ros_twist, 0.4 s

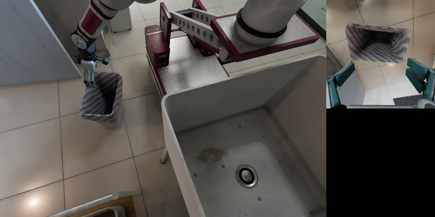R 93 -656 538, -5 -19 -98, 96 -27 0, 120. Camera 698 -497 1228, -41 17 -90, 31 95 3

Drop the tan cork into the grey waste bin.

finished: true
